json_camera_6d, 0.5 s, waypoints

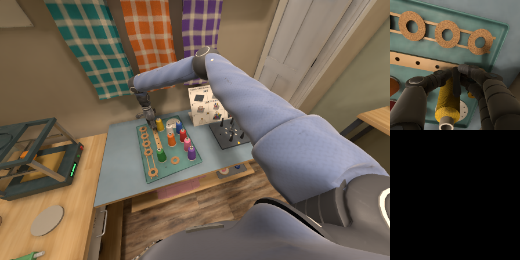R -320 -24 999, 0 68 74, -53 -62 58, 11, tips 0 -18 176, 15 16 178, -15 16 178. Base. Camera 765, 0 -68 -73
{"arm": {"position": [-0.320, -0.024, 0.999], "rotation": [-0.847, 0.393, -0.358, -0.531, -0.621, 0.576], "gripper": 0.011, "thumb": [0.000, -0.018, 0.176], "index": [0.015, 0.016, 0.178], "middle": [-0.015, 0.016, 0.178]}, "base": [0.000, 0.000, 0.000]}

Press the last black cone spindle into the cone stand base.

{"arm": {"position": [-0.320, -0.050, 0.971], "rotation": [-0.847, 0.393, -0.358, -0.531, -0.621, 0.576], "gripper": 0.000, "thumb": [0.000, -0.005, 0.170], "index": [0.015, 0.007, 0.174], "middle": [-0.015, 0.004, 0.174]}, "base": [0.000, 0.000, 0.000]}
